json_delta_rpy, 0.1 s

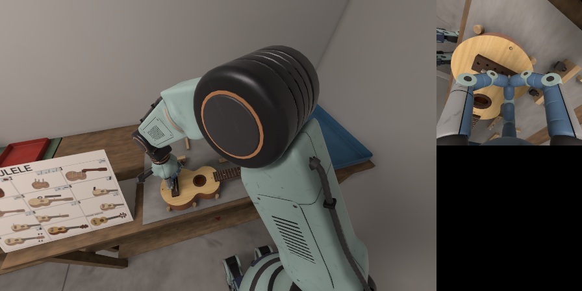R 386 292 95, 1 0 -100, 100 -1 1, 2, tips 0 -9 133, 8 4 133, -8 4 133. Base. Camera 47 190 667, 62 -16 -77, -26 -97 0

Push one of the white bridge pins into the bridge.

{"arm": {"position": {"x": -0.2, "y": -0.6, "z": -0.5}, "grip": 0.00}}
